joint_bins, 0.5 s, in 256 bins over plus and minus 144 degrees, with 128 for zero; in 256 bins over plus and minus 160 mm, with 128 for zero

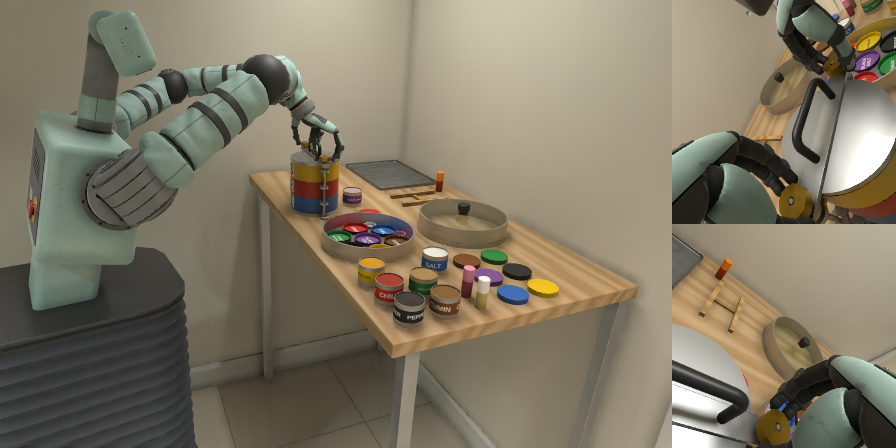R joints 138 23 -107 67 128 -102 134, 615 17 168, 1 -3 -100, 80 -60 2, 30, tips 11 17 105, 20 60 105, 5 60 105. L joints 108 65 -76 80 128 -72 11, 645 172 169, 0 1 -100, -68 73 1, 28, tips 13 -19 104, 20 -59 105, 5 -60 105. Torso joints 149. Base. Camera -41 -1049 503, 50 77 -38, 84 -54 3

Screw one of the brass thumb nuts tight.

117 143 144 141 109 149 81 108 129 128 128 128 128 128 128 128 128 141 125 112 137 108 120 193 106 128 129 129 128 127 128 129 127 128 128 128 128 128
